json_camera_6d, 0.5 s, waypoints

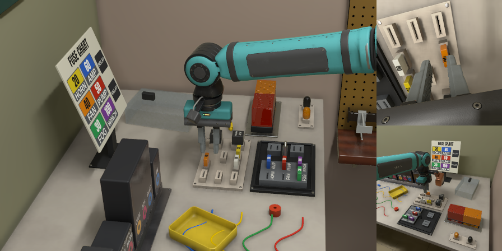R 53 54 1458, 5 86 50, -98 -5 19, 22. Base. Camera 864, -4 -86 -51
{"arm": {"position": [0.053, 0.054, 1.458], "rotation": [-0.185, 0.505, -0.843, -0.981, -0.050, 0.185], "gripper": 0.022}, "base": [0.000, 0.000, 0.000]}

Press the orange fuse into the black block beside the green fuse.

{"arm": {"position": [0.044, 0.062, 1.466], "rotation": [-0.185, 0.505, -0.843, -0.982, -0.054, 0.184], "gripper": 0.022}, "base": [0.000, 0.000, 0.000]}
